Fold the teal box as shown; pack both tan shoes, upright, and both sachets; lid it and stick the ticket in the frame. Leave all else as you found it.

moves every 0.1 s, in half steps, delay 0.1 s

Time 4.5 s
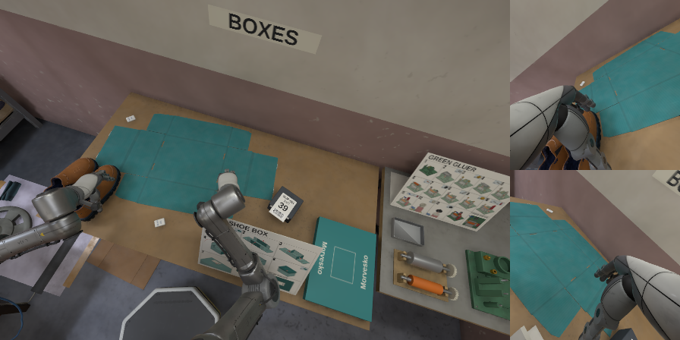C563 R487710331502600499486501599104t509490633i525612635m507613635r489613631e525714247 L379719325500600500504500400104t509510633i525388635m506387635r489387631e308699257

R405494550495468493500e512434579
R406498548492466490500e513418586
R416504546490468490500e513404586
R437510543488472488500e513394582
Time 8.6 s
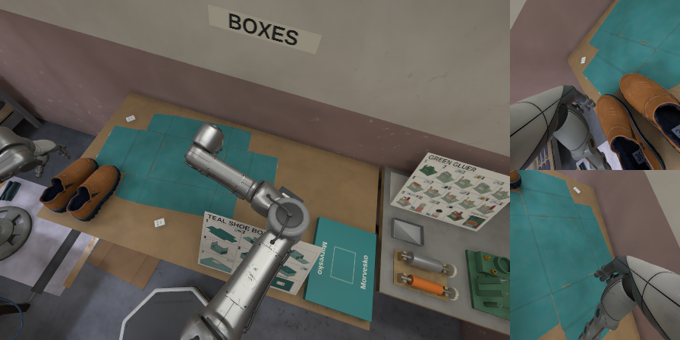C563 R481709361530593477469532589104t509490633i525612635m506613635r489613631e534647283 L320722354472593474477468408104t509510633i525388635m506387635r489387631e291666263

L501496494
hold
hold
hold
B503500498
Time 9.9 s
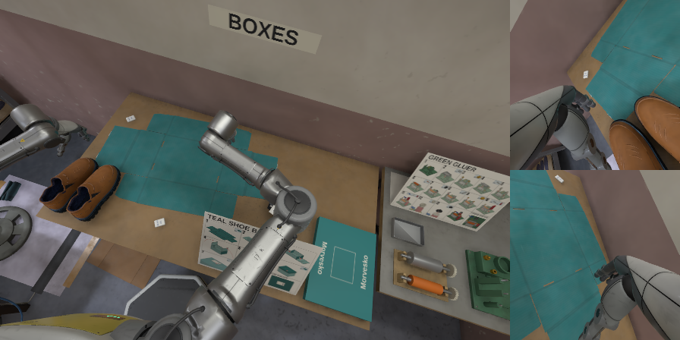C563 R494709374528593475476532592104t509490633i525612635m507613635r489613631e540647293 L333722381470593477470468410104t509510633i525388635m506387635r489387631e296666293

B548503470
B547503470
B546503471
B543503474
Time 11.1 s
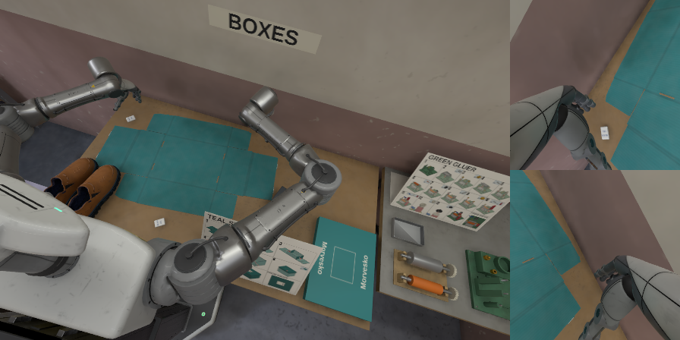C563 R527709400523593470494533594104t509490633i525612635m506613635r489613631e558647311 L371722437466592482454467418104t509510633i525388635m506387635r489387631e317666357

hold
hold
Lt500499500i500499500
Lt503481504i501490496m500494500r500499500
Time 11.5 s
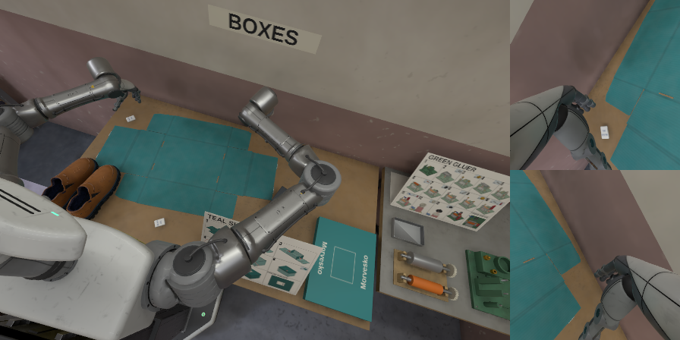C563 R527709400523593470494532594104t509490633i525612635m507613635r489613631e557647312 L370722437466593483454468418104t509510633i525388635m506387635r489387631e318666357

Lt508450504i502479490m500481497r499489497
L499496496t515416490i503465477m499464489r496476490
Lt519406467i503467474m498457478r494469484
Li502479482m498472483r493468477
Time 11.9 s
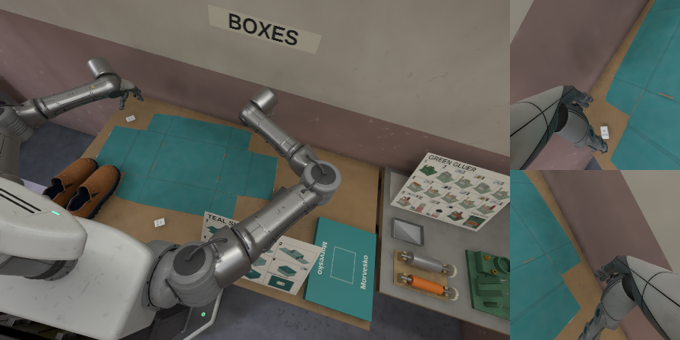C563 R527709400523593470494532594104t509490633i525612635m507613635r489613631e557647311 L370722436466593483454468418081t516465638i527368626m506368632r487376628e317666357

hold
Lt503489490m500494494r498494494
Lt500499498i501501500m500511509r500506505
Lt500503500i502513512m500562522r502538522
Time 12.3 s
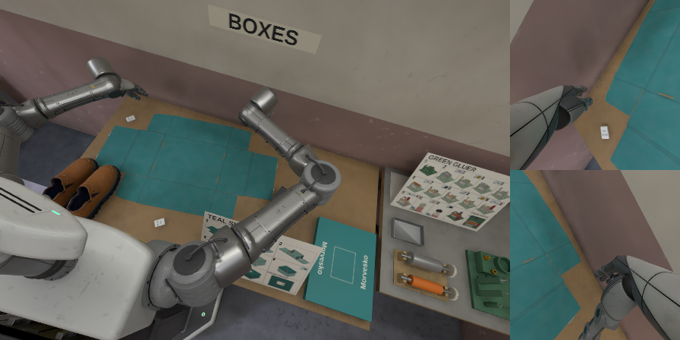C563 R527709400523593470494532594104t509490633i525612635m507613635r489613631e557647312 L370722437466593483454468418039t530399605i529347608m505339615r481345607e317666357

Lt498510499i503525519m501610496r506592510
Lt498512498i502526517m501602451r508606464
Lt499511496i501516509m503556434r506572436
Lt499509496i500508504r503524445
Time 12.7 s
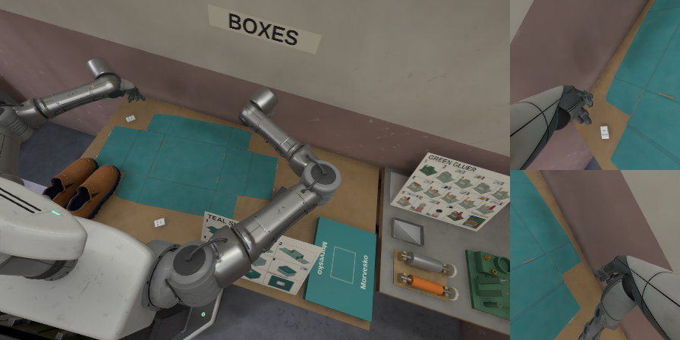C563 R527709400523593470494532594104t509490633i525612635m506613635r489613631e557647311 L370722437466593482454468418000t528405607i531370627m505444614r487436620e317666357

Lt499509495
Lt499510495i500506503m500499496r500499494
Rt500501500i500501500 Lt499510493i501501500
Rt503519504i501510496m500506500r500502500 Li501499499
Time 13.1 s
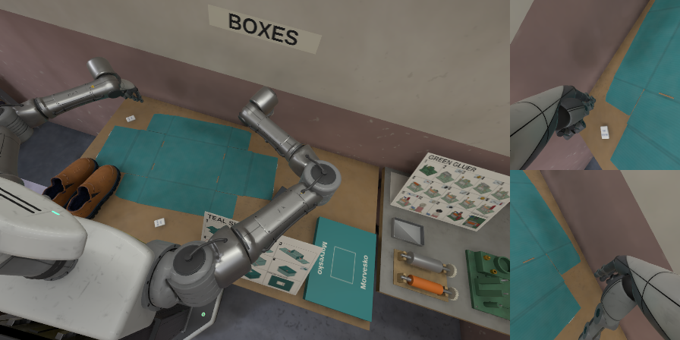C563 R527709400523593470494532594104t509490633i525612635m507613635r489613631e557647311 L370722437466593483454468418000t528408608i531380632m506457570r490460565e317666357

Rt508550504i502521490m500518497r499511496 Lt500503499m500500499
Rt515584490i503535477m499536488r496523490 Lt500502500i500499499
Rt519594467i503533474m498543478r494528486 Li500496498
Ri502521482m498529483r494526484 Li500496498
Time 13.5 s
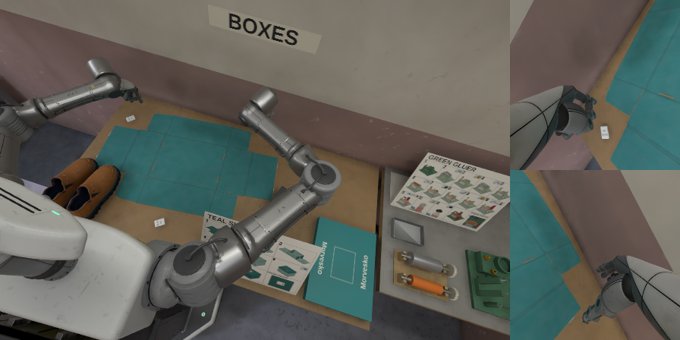C563 R527709400523593470494532594081t516535638i527632625m506632632r487624628e557647311 L370722437466593483454468418000t527415602i531384633m506457569r489459564e317666357

Rm499513490 Li501496498
Rm500506494r498511491
Ri501499501m500489509r499502498
Rt500497499i502487512m500433522r502463519
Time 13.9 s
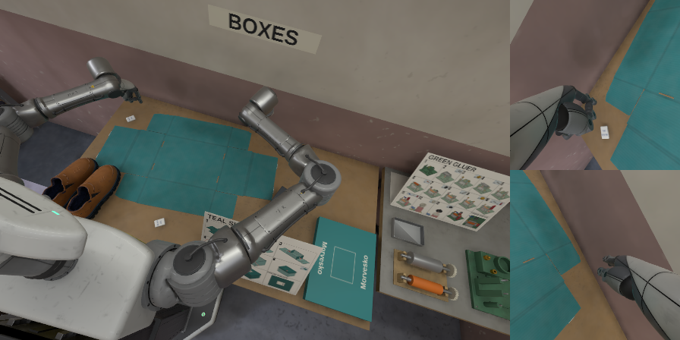C563 R527709400523593470494532594040t530601605i529653608m505661614r482651611e557647312 L370722437466593483454468418000t527416602i531385634m506457569r489459564e317666357

Rt498488499i503476518m501388492r506406508 Lt500500501
Rt498485499i502473518m501399446r508393461
Rt498486499i501485509r506430433
Rt499494498i500490505
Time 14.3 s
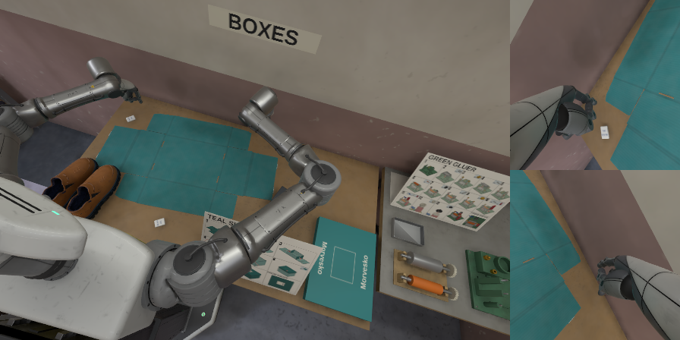C563 R527709400523593470494532594000t529594602i531631625m505553610r487562618e557647311 L370722437466593483454468418000t527416602i531385634m506457569r489459564e317666357

Rt500497498i500493503r500501479
Rt500498501
R498508498m500500497 L499504496
R496536499500498500500t500499501 L496524491500498500500
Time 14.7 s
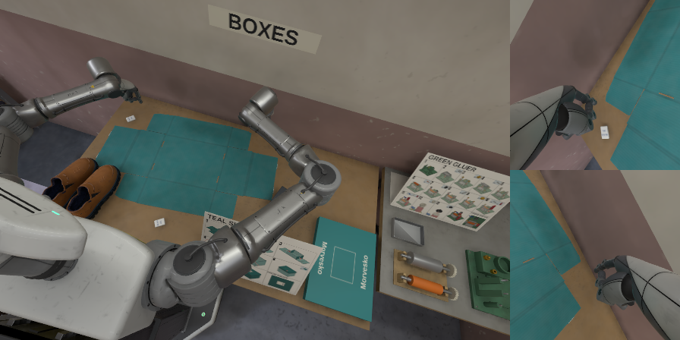C563 R527709400523593470494532594000t528587600i531619631m505542575r489541564e557647311 L370722437466593483454468418000t527416603i531385634m506457569r489459564e317666357

R496560501t500499501 L492542486
R494570501500498500500m501500497 L490548486500498500500
R492572501 L490548486
R494572501502496500500 L488548486500496500500
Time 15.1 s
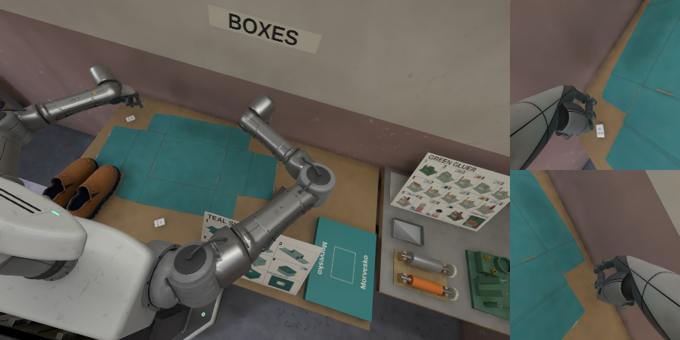C563 R526721401523592470492533594000t527586602i531619631m505543574r489541564e556653313 L369730435467593482455467417000t527416603i531385634m506457569r489459564e316670355

R494570501502496500500 L489548484
R496572501m500500497 L491546484502498500500
R494572501502498500500e477540514 L490546486502498500500
R491572502502496500500e478534510 L490548486500496500500
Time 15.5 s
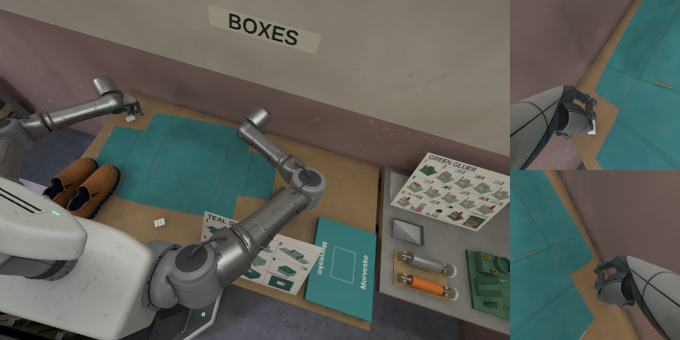C563 R525737402523592470491533594000t527586602i531619631m506543573r489541564e552663314 L367741432467593481456467416000t527416603i531385634m506457569r489459564e315675352

R494560501e478534510 L492542486i500496498
R496534499m500500497 L496522491
hold
hold
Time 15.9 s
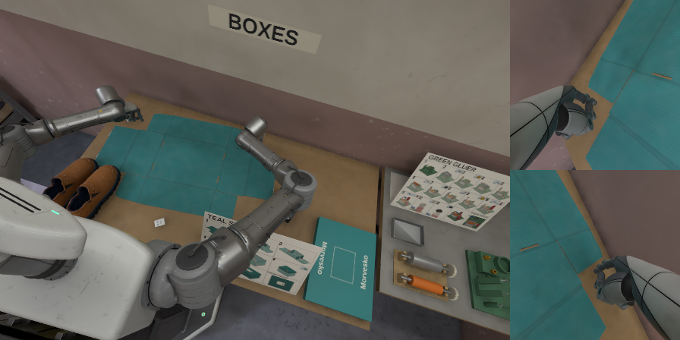C563 R524750403524593470489533594000t527585602i531619631m506543572r489541564e549669315 L365750430467592480458467415000t527416603i530385634m506457569r489459564e315679350

hold
R500498498500498500500
hold
L500498500
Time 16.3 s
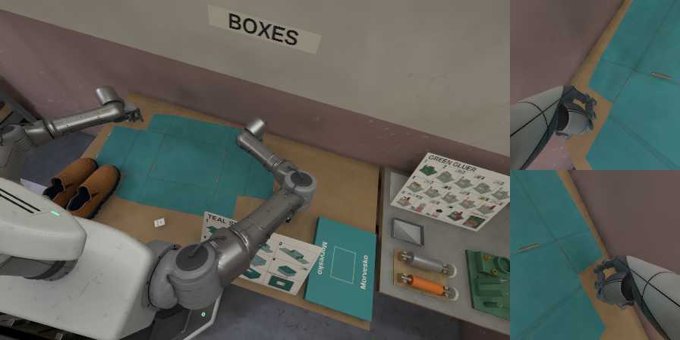C563 R524749402524593471489532594000t527585602i531619631m505543571r489541564e549669315 L365749429467592481458467415000t527416603i530385634m506457569r489459564e315679350

hold
hold
R500528498 L506526503
R502554500 L509552508
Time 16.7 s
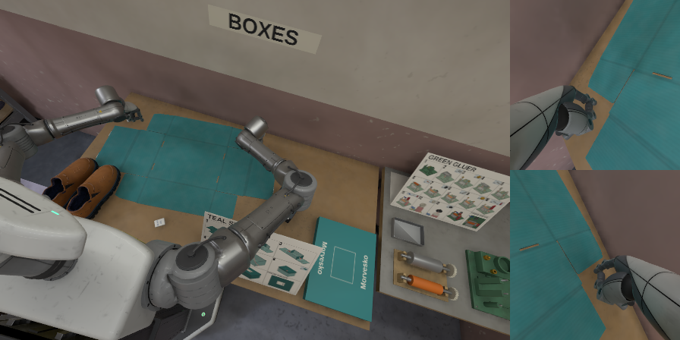C563 R524749403524593471488532594000t527585602i531619631m505543571r489541564e549669315 L365749430467592481458467415000t527416603i530385634m506457569r489459564e315679350

R502548500 L507548505
R500526500 L504526501
R501514496 L501512496i501496498
R501514494 L499512496i501496497
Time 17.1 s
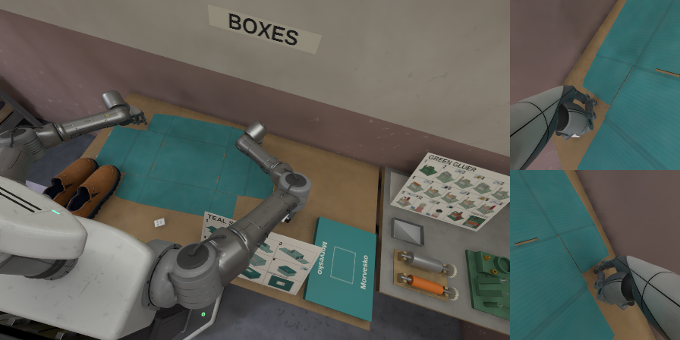C563 R524758404524593471488532594000t527585602i531617631m505543571r489541564e546674315 L366758432468593481458468415000t527416603i530386634m506457569r489459564e320684350

Ri500501500 Li502496497
Li502495496
R503512496
Li503494495
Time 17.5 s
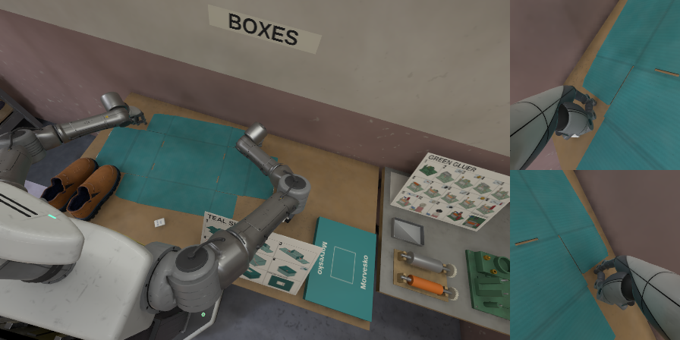C563 R524758403523594473488530595000t527585602i531617631m505543571r489541564e546675315 L366758431468593482457470415000t527416603i530386634m506457569r489459564e320685350

Ri501503499 Li503495495
R499506496494502497500 L503504496i503494496
R496500497 L509496496i503493496
R490500498 L515496495i503495498
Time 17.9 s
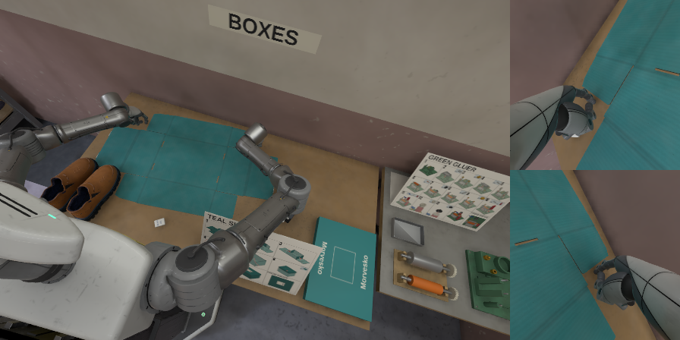C563 R524758403523594474488530595000t527585602i530617632m505543571r489541564e546675315 L366759431468593482458469415000t527416603i531383629m506457569r489459564e320685350

R484500499i502504499 L518496493i501498500
R482502499 L518498493i500500501
R484502499i503504498 L515498495
R486502497 Li502500501
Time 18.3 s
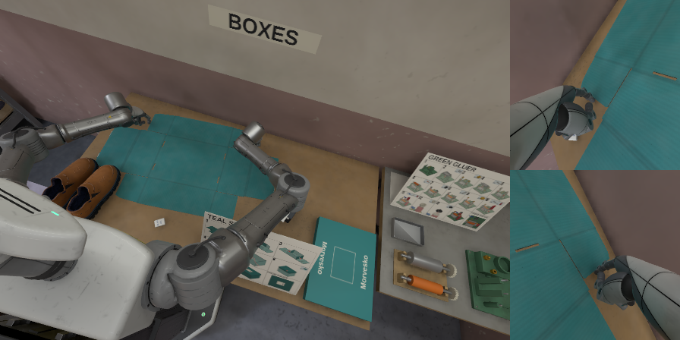C563 R522758404524593472490531595000t527585602i528617632m505543571r489541564e545675316 L369758431467593481458468415000t527416603i530379628m506457569r489459564e321685351

R491502496497498504500i505505498 L507500497499502496500i504500501
R497506495501496516500i508506498 L500502498497502483500i504501501
R503510496502496531500i509506498 L492506497493502470500i505501501
R505512495503496537500i511507497 L491508496492502464500i505501501
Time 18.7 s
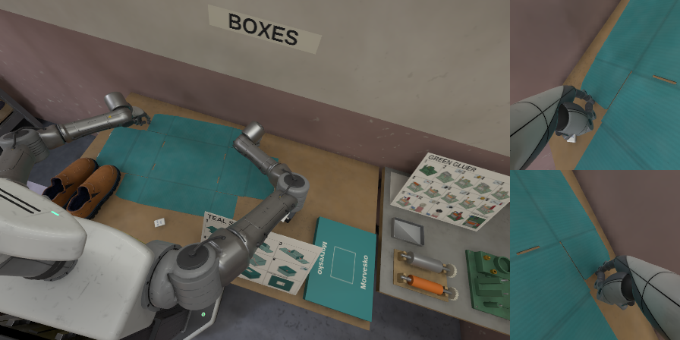C563 R521759404520594473489530595000t527585602i525616632m505543571r489541564e546675315 L370759431472594480458469415000t527416603i527382631m506457569r489459564e320685350

R505512495505496538500 L492508499493502462500i506500501e483498491
R503512494505496538500i511506497 L494508501493504462500i507498500
R501510496505496540500i510507497 L492506499493504462500i508495499
R501508496505496540500i511506496 L494506497493502462500
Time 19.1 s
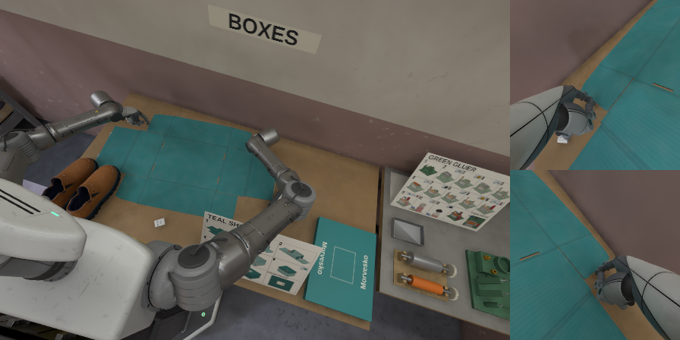C563 R523761403491597478481520596000t527585602i527618632m505543571r489541564e550678308 L368761431500597475449479416000t527416603i527386633m506457569r489459564e315685346

R499506496505496538500i511506496 L496506497495502462500i508496498
R496504497505496538500i512506496 L498504498495502462500i510493496
R494504497507496538500i512505497 L500502498493504460500i510492496
R496502497507496538500i510504498 L501502496493504460500i510493497
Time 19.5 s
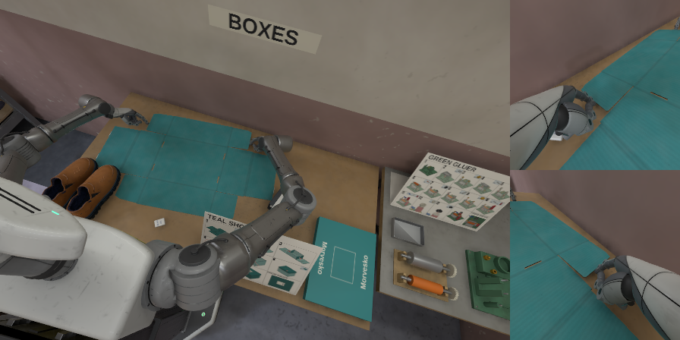C563 R523763404465592482477510597000t527585602i535622629m505543571r489541564e549683306 L367762431527592471445489417000t527416603i532382631m506457569r489459564e316688345

R503500496506498536500i504500500 L496500497494502464500i499500500
R499490496505498527500i501502499 L501490496495500473500i495503501
R494480497503498519500i499500500 L505480495497500481500i494503501
R490470498i498500500e499490508 L507472493
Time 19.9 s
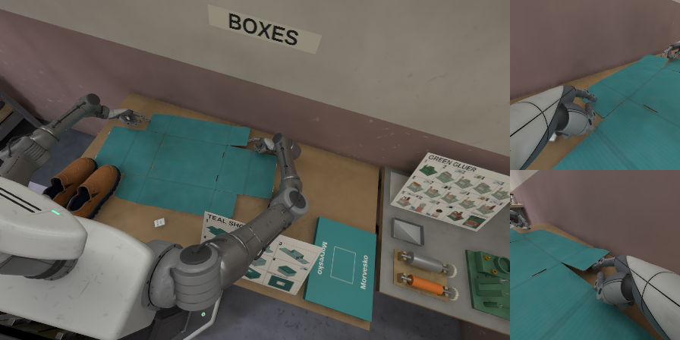C563 R522763404446583485474501597000t527585602i540624628m505543571r489541564e545687307 L368761431546583467443499418000t527416603i534380630m506457569r489459564e319691346

R488468498502500502500i498499501e512484500 L509468496
R488468498i498498501e510486500 L511470496
R492474499500500500500i498497501 L507474497
R511486496498500498500i499496502 L486486499499500504500
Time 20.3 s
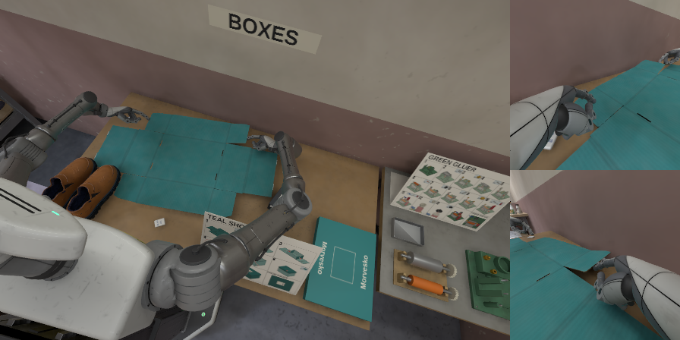C563 R520756404443581485474499597000t527585602i535623629m505543571r489541564e548684306 L371755431549581467443501418000t527416603i531381631m506457569r489459564e316689345

R530500491499500494500i499496502 L467500502501500506500
R534524490500500490500i498497502 L467524504502500511500
R528546491499500486500i497498501 L475546504502500513500
R511544496497500485500i497500500 L490544500502500513500
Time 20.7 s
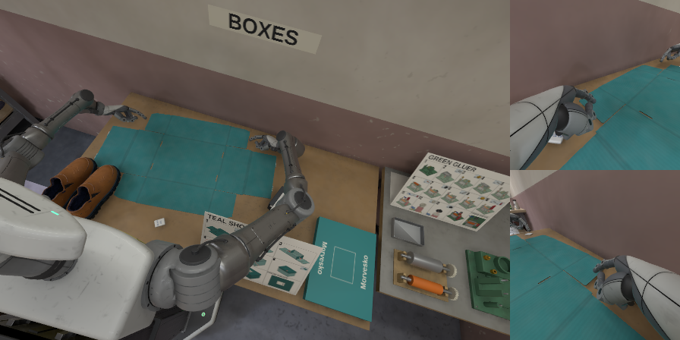C563 R525757403447583485474501597000t527585602i534619631m505543571r489541564e548684306 L365757431545583467443498418000t527416603i531381631m506457569r489459564e316689345

R496528499498500487500 L503528496504500513500
R494510497499500492500 L505512495e503496505
L501500494501500504500e503494507
hold
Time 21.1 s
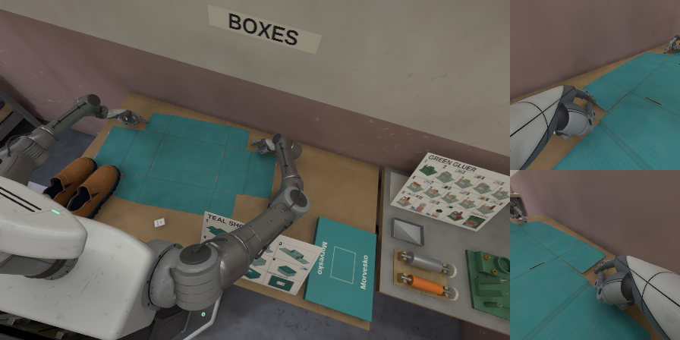C563 R526765403454587483475505597000t527585602i531619631m505543571r489541564e546685307 L364764432538587468443495418000t527416603i531381631m506457569r489459564e318689346

R500498498 L500498498
hold
R498496498500500498500 L500496498500500502500
R498490500498498489500 L493490495502498511500
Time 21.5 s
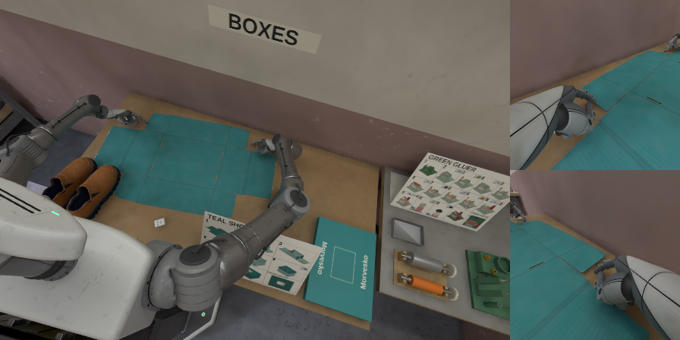C563 R526765403454587483475505597000t527585602i531619631m505543571r489541564e546686307 L364764432537587468443494418000t527416603i531381631m506457569r489459564e318689346

R496482501496498479500 L487482494505498519500
R493474505496498475500 L485480493506498523500
R493476505496498475500e508464514 L487480494506498525500
R493482503497500473500 L495482493505500527500
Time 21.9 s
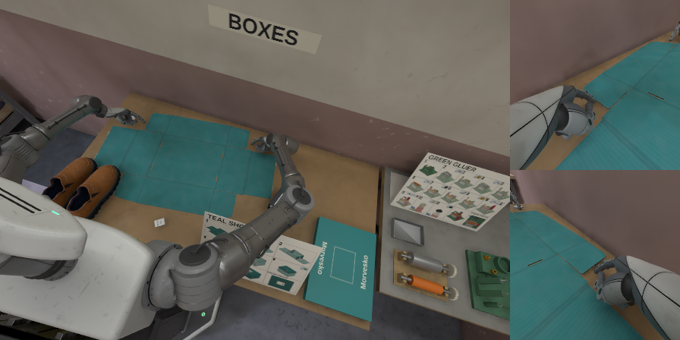C563 R526762404466592480474511596000t527585602i531619631m505543571r489541564e549681308 L361762431526592471445489417000t527416603i531381631m506457569r489459564e313686344

R492486501497500471500 L505486497505500529500
R490486498495500471500 L509488496505500529500
R492486499495500471500 L509486496505500529500
R492488499495500471500 L511486496505500529500
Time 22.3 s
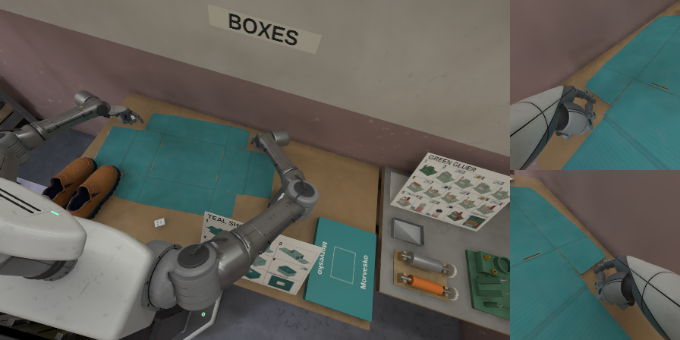C563 R525759404486596477478519596000t527585602i531619631m505543571r489541564e551674310 L360759431506596474449481416000t527416603i531381631m506457569r489459564e310682345

R490488498495498471500 L511488496505502529500
R488492500495498471500 L513490496505502529500
R486494501495500471500 L513494494505500529500
R486496499495500473500 L513496494505500527500
